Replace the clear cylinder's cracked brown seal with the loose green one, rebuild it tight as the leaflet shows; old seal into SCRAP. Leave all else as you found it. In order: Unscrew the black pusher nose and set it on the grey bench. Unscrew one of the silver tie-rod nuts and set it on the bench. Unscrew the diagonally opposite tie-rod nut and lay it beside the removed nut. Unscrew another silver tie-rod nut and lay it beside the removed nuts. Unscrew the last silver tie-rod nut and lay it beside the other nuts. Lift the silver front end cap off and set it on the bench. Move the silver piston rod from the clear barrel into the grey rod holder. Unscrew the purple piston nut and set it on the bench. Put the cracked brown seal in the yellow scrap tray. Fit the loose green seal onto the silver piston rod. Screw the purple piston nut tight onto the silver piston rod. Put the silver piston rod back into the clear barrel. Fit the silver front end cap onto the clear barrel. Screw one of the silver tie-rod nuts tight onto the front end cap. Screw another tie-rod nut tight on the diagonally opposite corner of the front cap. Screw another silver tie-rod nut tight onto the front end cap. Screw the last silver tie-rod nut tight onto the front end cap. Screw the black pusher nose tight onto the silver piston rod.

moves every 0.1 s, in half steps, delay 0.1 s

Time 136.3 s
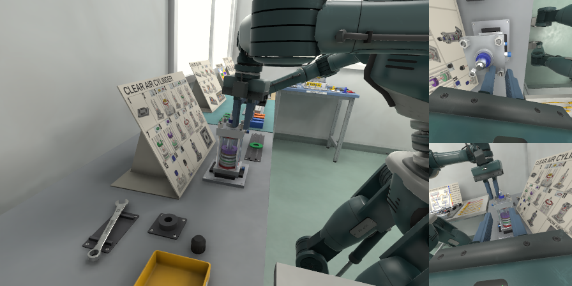C521 R533541463468500405405500532034e619508514 L526548412500600500574500433021e525491336

L500500500498602501479
L500500500498562501500
L500500500500520500500
hold
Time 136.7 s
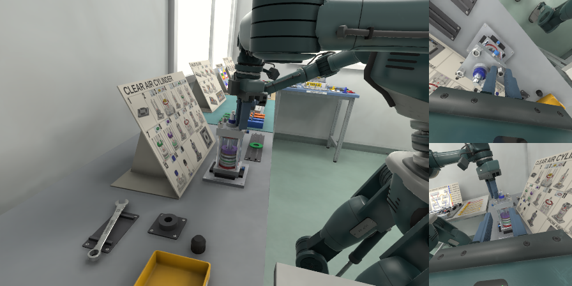C521 R533541463468500405405500532034e619508514 L526548412500600500524500403013e525490336

L498500501500492500500
L498500501500454500500
L498500501502412499500
L498500501502392499500
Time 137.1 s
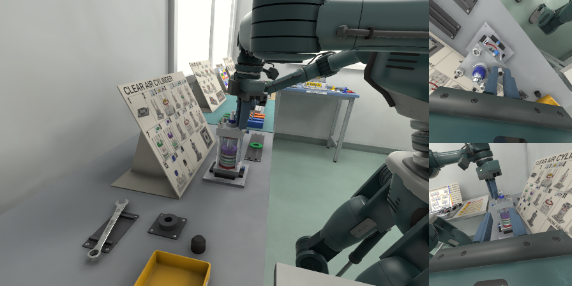C521 R533541463468500405405500532034e619508514 L526548412500600500546500411012e525491337

L498500501503390501500
L498500501503390501500
L498500501503390501500
L498500501503392501500
